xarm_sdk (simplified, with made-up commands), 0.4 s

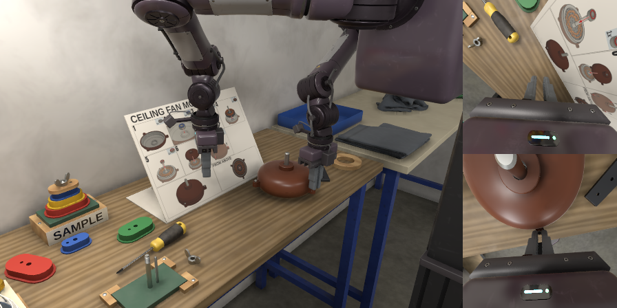R 288 -61 53, 0 0 -100, -12 -99 0, 8. L 453 208 132, 0 -1 -100, 81 -59 1, 13. Base. Camera -215 796 577, 64 -65 -41, -71 -70 1
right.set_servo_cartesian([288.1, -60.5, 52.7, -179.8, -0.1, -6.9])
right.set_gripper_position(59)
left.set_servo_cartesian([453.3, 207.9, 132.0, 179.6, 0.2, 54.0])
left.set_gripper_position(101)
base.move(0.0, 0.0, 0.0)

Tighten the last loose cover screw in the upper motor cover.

right.set_servo_cartesian([288.0, -59.0, 52.2, -179.9, 0.0, -23.9])
right.set_gripper_position(175)
left.set_servo_cartesian([453.1, 208.0, 132.0, 179.6, 0.2, 54.0])
base.move(0.0, -0.1, 0.0)
